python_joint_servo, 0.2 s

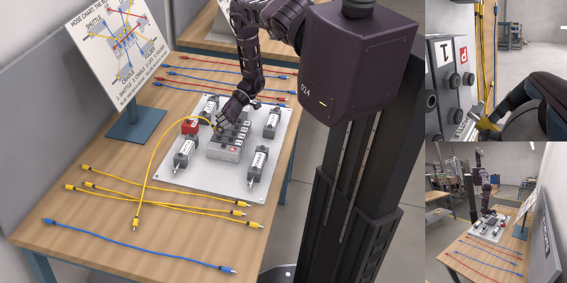R joints -34 76 -64 85 -111 -68 114, 148 -416 962, 68 -29 -67, 49 86 13, 3, tips 15 28 104, 13 49 105, 6 38 53, -8 37 47, -18 35 43. Torso joints 917. Base. Camera 668 588 1839, -35 -69 -64, -89 45 -1
arm.servo_j([-0.593, 1.335, -1.114, 1.487, -1.934, -1.184, 1.995])
arm.gripper.move(0.003)
arm.move_thumb(0.015, 0.028, 0.104)
arm.move_index(0.013, 0.049, 0.105)
arm.move_middle(0.006, 0.038, 0.053)
arm.move_ring(-0.008, 0.037, 0.047)
arm.move_little(-0.018, 0.035, 0.043)
torso.move(0.917)
base.move(0.000, 0.000, 0.000)

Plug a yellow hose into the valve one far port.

arm.servo_j([-0.587, 1.333, -1.112, 1.490, -1.931, -1.165, 1.989])
arm.gripper.move(0.000)
arm.move_thumb(0.015, 0.042, 0.099)
arm.move_index(0.016, 0.036, 0.100)
arm.move_ring(-0.009, 0.037, 0.046)
